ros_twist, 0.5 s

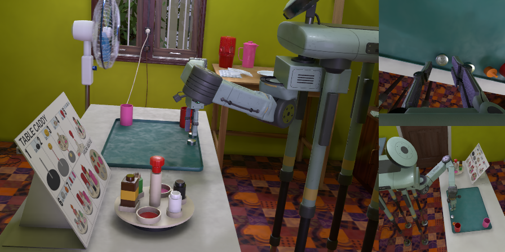R 498 -162 867, 0 0 -100, 24 -97 0, 45. Base. Camera 606 1415 1401, -6 -95 -31, -100 4 7

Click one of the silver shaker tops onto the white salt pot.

twist: {linear: {x: 0.002, y: 0.000, z: -0.077}, angular: {x: 0.00, y: 0.00, z: 0.00}}
gripper: {position: 0.051}
cmd_vel: {linear: {x: 0.000, y: 0.000}, angular: {z: 0.000}}
